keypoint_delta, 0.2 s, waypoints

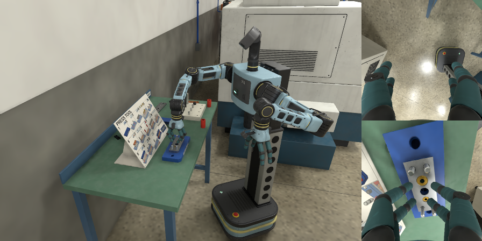R -48 809 1276, -4 100 -9, 91 0 -42, 34, tips 19 -25 131, 19 25 131, -19 19 130, -19 -19 130. L 321 657 907, 0 100 0, -31 0 95, 112, tips 19 66 131, 19 -66 131, -19 -66 131, -19 66 131. Base. Camera 1738, -1 47 88, 100 3 0

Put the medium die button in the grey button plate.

R501481500495500503503500499t500499500i500501500m500506501r500495500 L500500500 B500500500
